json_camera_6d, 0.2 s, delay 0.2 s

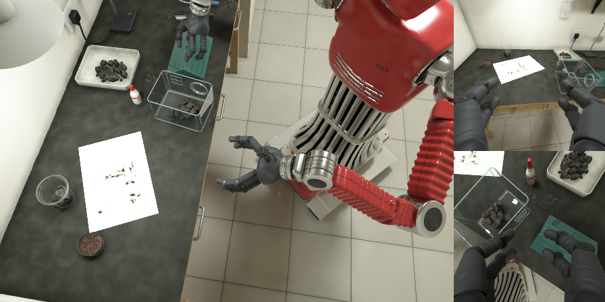R -123 -326 1138, -28 58 77, -41 -79 45, 48, tips 19 -32 147, 18 32 146, -18 30 147, -18 -31 146. L 8 31 925, -87 -5 49, 26 -89 38, 103, tips 18 60 146, 18 -59 147, -18 -60 147, -18 60 147. Camera 1808, -1 -43 -90
{"right": {"position": [-0.123, -0.326, 1.138], "rotation": [-0.866, 0.189, -0.462, -0.412, -0.794, 0.447], "gripper": 0.048, "thumb": [0.019, -0.032, 0.147], "index": [0.018, 0.032, 0.146], "middle": [-0.018, 0.030, 0.147], "ring": [-0.018, -0.031, 0.146]}, "left": {"position": [0.008, 0.031, 0.925], "rotation": [-0.415, -0.456, -0.787, 0.264, -0.888, 0.376], "gripper": 0.103, "thumb": [0.018, 0.060, 0.146], "index": [0.018, -0.059, 0.147], "middle": [-0.018, -0.060, 0.147], "ring": [-0.018, 0.060, 0.147]}}

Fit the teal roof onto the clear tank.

{"right": {"position": [-0.113, -0.371, 1.174], "rotation": [-0.934, -0.052, -0.353, -0.121, -0.885, 0.450], "gripper": 0.048, "thumb": [0.019, -0.032, 0.147], "index": [0.018, 0.032, 0.146], "middle": [-0.018, 0.032, 0.147], "ring": [-0.018, -0.032, 0.147]}, "left": {"position": [0.008, 0.031, 0.925], "rotation": [-0.416, -0.456, -0.787, 0.263, -0.888, 0.376], "gripper": 0.104, "thumb": [0.018, 0.060, 0.146], "index": [0.018, -0.060, 0.147], "middle": [-0.018, -0.060, 0.147], "ring": [-0.018, 0.060, 0.147]}}
